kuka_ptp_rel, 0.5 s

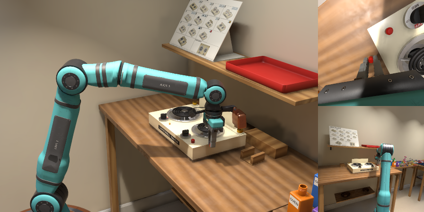R joints 48 11 90 0 79 -14, 532 -532 89, 0 0 -100, 56 83 -1, 15. Base. Camera -628 -1350 826, 67 64 -38, 69 -72 -1

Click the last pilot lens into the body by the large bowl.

PTP_REL {A1 -8.18, A2 -5.84, A3 4.30, A4 0.04, A5 1.58, A6 8.17}
GRIP(0.0)
